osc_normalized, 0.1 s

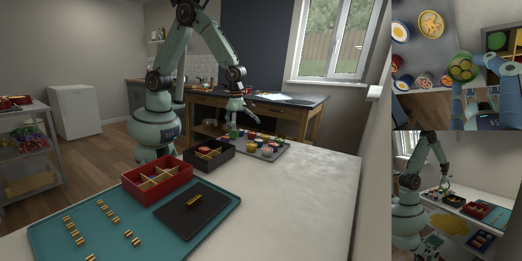R 434 96 907, 5 6 -100, -64 -76 -8, 106, tips 0 -111 126, 32 18 147, -31 18 147. Base. Camera 882 -679 1194, -64 69 -33, 73 68 0

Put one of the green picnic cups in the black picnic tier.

[0.010, -0.128, 0.007, 0.003, -0.002, -0.025, -0.28, 0.000, 0.000, 0.000, 0.000, 0.000, 0.000, 0.000, 0.000, 0.000, 0.000, 0.000, 0.000]
